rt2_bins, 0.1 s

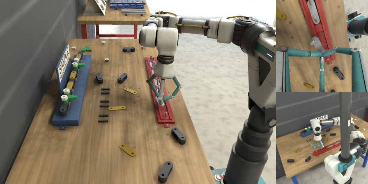R 446 -64 43, 0 0 -100, -60 80 0, 3, tips 0 -8 167, 7 4 167, -7 4 167. Base. Camera 713 795 666, -16 -83 -53, -98 17 3

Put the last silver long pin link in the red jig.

0 126 127 126 127 128 122 255 128 128 128 128 128 128 128 128 128 128 128 128
